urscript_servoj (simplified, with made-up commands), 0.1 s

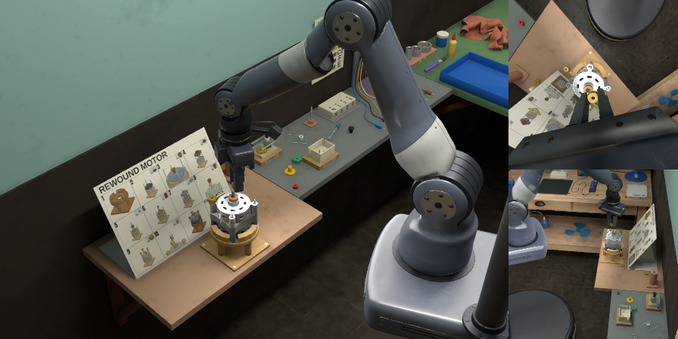R joints 7 38 90 1 52 -47, 507 -54 210, 1 1 -100, -63 78 1, 18. Torso joints 495. Base. Camera 54 1064 1189, 27 -74 -62, -94 -34 -1
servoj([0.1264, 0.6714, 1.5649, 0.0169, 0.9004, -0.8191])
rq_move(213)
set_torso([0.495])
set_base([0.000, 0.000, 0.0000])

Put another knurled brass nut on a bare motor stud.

servoj([0.1736, 0.6554, 1.6647, 0.0084, 0.8148, -0.9837])
rq_move(231)
set_base([0.000, 0.000, -0.0005])
